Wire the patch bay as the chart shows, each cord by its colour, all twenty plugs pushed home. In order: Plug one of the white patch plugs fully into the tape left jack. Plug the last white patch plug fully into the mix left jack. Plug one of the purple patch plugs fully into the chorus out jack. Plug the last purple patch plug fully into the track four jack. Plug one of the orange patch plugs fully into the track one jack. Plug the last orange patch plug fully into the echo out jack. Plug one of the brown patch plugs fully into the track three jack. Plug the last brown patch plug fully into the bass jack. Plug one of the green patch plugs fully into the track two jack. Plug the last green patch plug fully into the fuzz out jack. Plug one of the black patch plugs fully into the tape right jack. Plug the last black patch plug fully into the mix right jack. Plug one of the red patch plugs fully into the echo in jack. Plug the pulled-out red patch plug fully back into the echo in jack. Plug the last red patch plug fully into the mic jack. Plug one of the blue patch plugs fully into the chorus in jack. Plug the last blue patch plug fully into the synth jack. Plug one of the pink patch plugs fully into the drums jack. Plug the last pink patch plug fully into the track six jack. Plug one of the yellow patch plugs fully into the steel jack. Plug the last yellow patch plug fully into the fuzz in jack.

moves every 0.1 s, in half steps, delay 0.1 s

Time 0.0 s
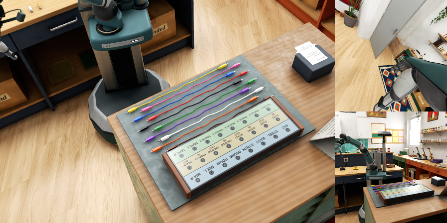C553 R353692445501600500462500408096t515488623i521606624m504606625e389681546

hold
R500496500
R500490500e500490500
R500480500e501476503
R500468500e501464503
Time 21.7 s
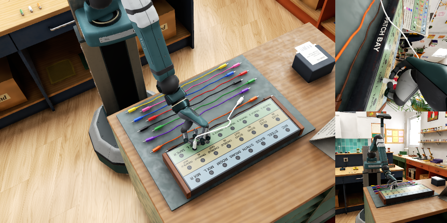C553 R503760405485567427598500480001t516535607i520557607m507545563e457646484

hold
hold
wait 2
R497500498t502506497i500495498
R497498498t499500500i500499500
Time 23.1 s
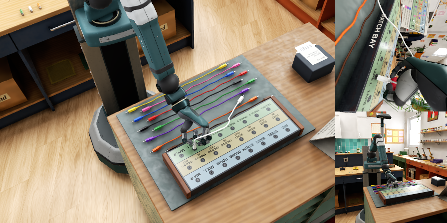C553 R503756403485567427598500480007t517531607i519562608m507544568e455644485

Rm500499505
hold
Rm499500503
R500500500
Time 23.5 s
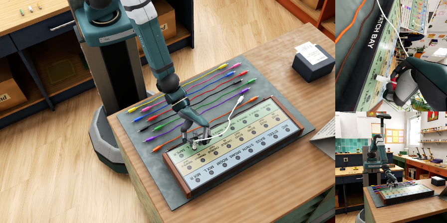C553 R503756403485567427598500480007t517531607i518563608m507543573e455644485

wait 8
Rm501501501
hold
Rt501500500
hold
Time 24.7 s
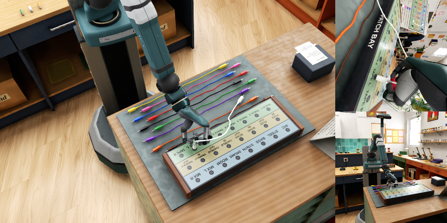C553 R503756403485567427598500480008t518531607i518563608m506544575e455644485

Rm499500500
Rm499500499
Rt500505499i500496500
Ri500495500
R500500497t500504500
Rt500502500i501495500
R498502499t500497500i501495500
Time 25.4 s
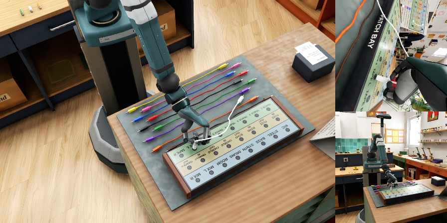C553 R503756403485567427598500480002t518535606i518559608m506544574e455644485

R498504499t500496500i501495500
R498506499i500495500
Ri500495499
R499506502i500495499
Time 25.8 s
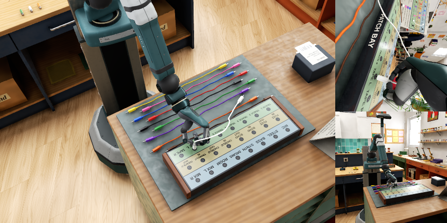C553 R503756403485567427598500480002t518531606i519552608m506544574e456645485

Rt501506498i501496498
R500506500502500501500t501515493i502489493m500500497
R498506499t503523487i504483486
Rt503524485i505480484m500500497
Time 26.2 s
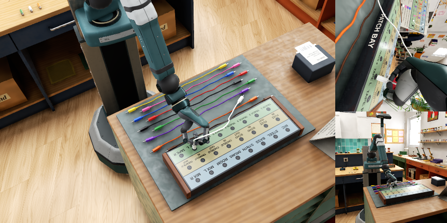C553 R503756403485567427598500480000t518534606i520551607m506544573e456645485

Rm500500497
Rm500500497
Rm500500497
Ri505479484m500500497
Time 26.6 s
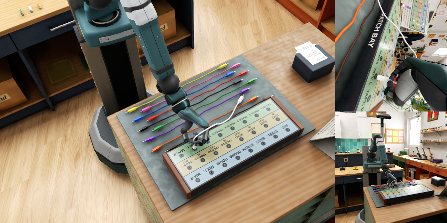C553 R503756403485567427598500479000t518536605i519551607m506544569e456645485

hold
Rt503522486m500500497
R499508504
R498510506
